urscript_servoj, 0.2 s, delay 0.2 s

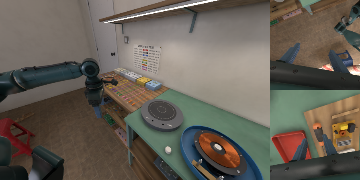R joints 91 66 -90 58 -91 91 -68, 484 -568 106, -2 -1 -100, 86 -51 -1, 42. L joints 115 72 -104 120 102 -95 -12, 368 311 176, -1 0 -100, -87 -50 0, 80. Torso joints 335. Base. Camera 113 32 487, 80 30 -51, 35 -94 0
servoj([1.5805, 1.1569, -1.5724, 1.0180, -1.5824, 1.5934, -1.1791]) # right
rq_move(158) # right
servoj([2.0119, 1.2582, -1.8127, 2.1005, 1.7789, -1.6638, -0.2128]) # left
rq_move(69) # left
set_torso([0.335])
set_base([0.000, 0.000, 0.0000])

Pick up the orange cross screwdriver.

servoj([1.5804, 1.1547, -1.5726, 1.0163, -1.5826, 1.5938, -1.1785]) # right
servoj([2.0107, 1.2580, -1.8136, 2.0977, 1.7778, -1.6628, -0.2154]) # left
set_base([-0.032, -0.055, 0.0401])
